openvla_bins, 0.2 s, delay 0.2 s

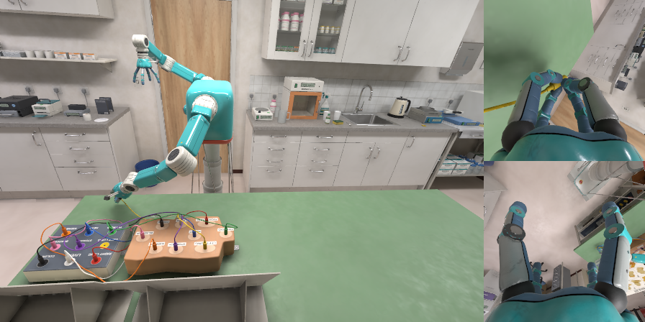R -583 -490 1366, -4 88 47, 8 47 -88, 126, tips 0 -73 123, 72 0 123, 0 72 123, -72 0 123. L -633 175 1132, -69 38 62, -72 -35 -60, 2, tips 0 2 120, 13 0 121, 0 -14 122, -6 0 123. Base. Camera 1625, 5 -88 -47

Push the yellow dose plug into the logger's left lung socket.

128 128 128 128 128 128 255 128 128 128 128 128 128 128 128 128 128 128 128 139 111 101 90 139 141 0 128 128 128 128 128 128 128 128 128 128 128 128 128 128 128
